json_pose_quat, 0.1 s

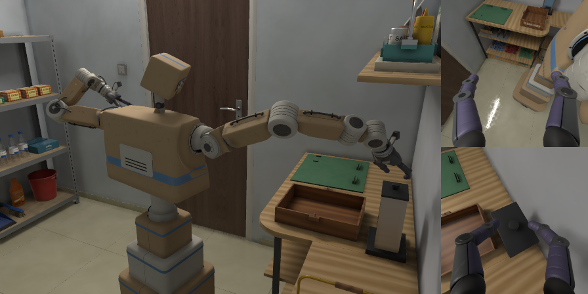R 317 -834 1076, 67 -21 -71, -30 -95 0, 49, tips 0 -34 146, 0 32 146. L 167 364 1157, 36 -72 -60, -86 -50 7, 126, tips 0 75 146, 0 -74 147. Base. Camera -912 -1035 1554, 75 58 -33, 61 -79 -1
{"right": {"position": [0.317, -0.834, 1.076], "rotation": [0.059, 0.915, -0.138, 0.376], "gripper": 0.049, "thumb": [0.000, -0.034, 0.146], "index": [0.000, 0.032, 0.146]}, "left": {"position": [0.167, 0.364, 1.157], "rotation": [0.252, 0.782, -0.433, 0.372], "gripper": 0.126, "thumb": [0.000, 0.075, 0.146], "index": [0.000, -0.074, 0.147]}, "base": [0.000, 0.000, 0.000]}

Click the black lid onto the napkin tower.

{"right": {"position": [0.272, -0.820, 1.100], "rotation": [0.058, 0.915, -0.138, 0.376], "gripper": 0.050, "thumb": [0.000, -0.034, 0.145], "index": [0.000, 0.033, 0.146]}, "left": {"position": [0.167, 0.365, 1.157]}}
